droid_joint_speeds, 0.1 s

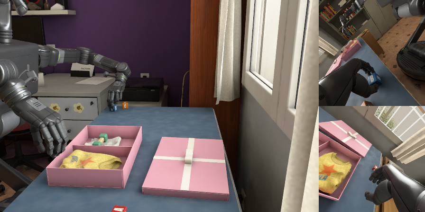R joints 129 77 -118 88 -90 54 -168, 546 -493 163, 0 1 -100, 100 0 0, 34, tips 15 23 124, 21 71 125, 4 71 126, -13 72 122, -28 74 109. L joints 78 77 -83 98 132 -67 -86, 407 314 41, -1 -17 -98, 3 98 -17, 27, tips 15 -26 125, 24 -68 126, 6 -69 125, -9 -41 57, -21 -40 53. Torso joints 184. Base. Camera 967 -1105 469, -20 94 -28, 98 21 -1

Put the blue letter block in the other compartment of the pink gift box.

[0.00, 0.00, 0.00, 0.00, 0.00, 0.00, 0.00, 0.65, 0.000, 0.000, 0.000, 0.000, 0.000, 0.000, 0.000, 0.000, 0.000, 0.000, 0.000, 0.000, 0.000, 0.000, 0.000, 0.09, 0.06, 0.09, 0.11, -0.01, -0.09, 0.16, 0.87, 0.000, 0.000, 0.000, 0.000, 0.000, 0.000, 0.000, 0.000, 0.000, 0.000, 0.000, 0.000, 0.000, 0.000, 0.000, 0.000, 0.000, 0.000, 0.00]
